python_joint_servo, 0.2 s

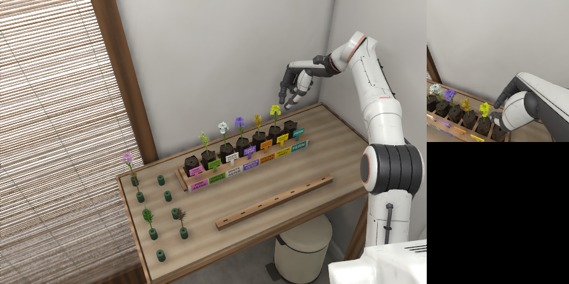R joints 26 30 60 17 83 -53, 744 -133 206, -2 44 -90, 100 8 2, 1, tips 22 50 177, 22 83 179, 9 61 103, -14 57 92, -31 56 82. Torso joints 341. Base. Camera -79 356 918, 70 -19 -68, -33 -94 -8
arm.servo_j([0.459, 0.517, 1.047, 0.301, 1.442, -0.933])
arm.gripper.move(0.001)
arm.move_thumb(0.022, 0.050, 0.177)
arm.move_index(0.022, 0.083, 0.179)
arm.move_middle(0.009, 0.061, 0.103)
arm.move_ring(-0.014, 0.057, 0.092)
arm.move_little(-0.031, 0.056, 0.082)
torso.move(0.341)
base.move(0.000, 0.000, 0.000)

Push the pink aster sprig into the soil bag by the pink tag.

arm.servo_j([0.457, 0.553, 0.862, 0.214, 1.588, -0.888])
arm.gripper.move(0.000)
arm.move_index(0.022, 0.082, 0.179)
arm.move_middle(0.009, 0.062, 0.105)
arm.move_ring(-0.014, 0.057, 0.094)
arm.move_little(-0.030, 0.056, 0.084)
